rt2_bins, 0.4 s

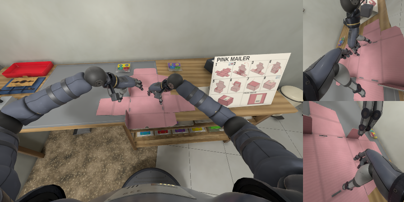R 571 -35 37, 2 0 -100, 69 72 1, 60, tips 17 -7 124, 16 94 127, 6 44 75, -10 40 66, -21 39 60. L 525 93 128, 16 -1 -99, -55 83 -9, 96, tips 15 22 117, 21 -111 121, 4 -111 123, -12 -111 119, -28 -110 98. Base. Head -2 52. Camera 125 -3 579, 61 -2 -79, -3 -100 0

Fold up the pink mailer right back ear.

0 174 91 148 131 82 113 154 128 131 121 128 123 119 128 128 128 128 128 128 128 128 128 139 94 95 130 156 89 0 128 120 133 128 133 129 128 132 129 128 132 128 128 131 129 128 128 128 128 128
